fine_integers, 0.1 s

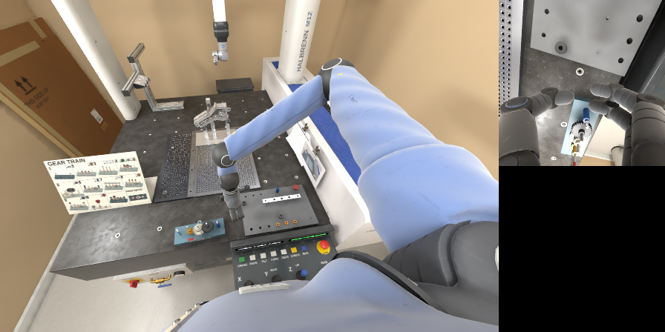R 538 -66 91, 1 1 -100, -99 -11 -1, 24, tips 0 -24 159, 15 23 160, -15 23 160. Base. Camera 133 -28 872, 63 -18 -75, -28 -96 0
53825,-6612,9098,-23376,20848,-40,2403,0,-2392,15872,1517,2265,16004,-1517,2257,15998,0,0,0

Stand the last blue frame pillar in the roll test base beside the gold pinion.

55407,-11672,9164,-23065,21304,-73,2400,0,-2384,15874,1517,2237,15966,-1517,2245,16006,2,4,-5
